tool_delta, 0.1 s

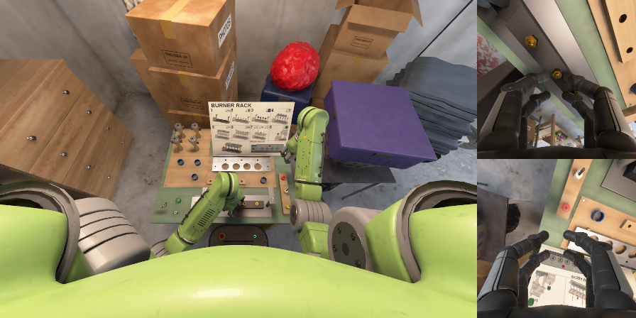R 246 658 359, 0 100 0, -94 0 -35, 22, tips 19 -19 146, 18 19 147, -18 19 147, -18 -19 146. L -19 754 155, 9 99 -6, 60 0 80, 21, tips 18 18 147, 18 -19 147, -18 -18 146, -18 17 147. Base. Head 0 62. Camera 812, 0 88 47, 100 0 0

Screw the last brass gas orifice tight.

R500500500500500500501t500501500i500500500m500501500r500500500 L503508500494500446500t500499500i500501500m500499500r500500500 B500500500
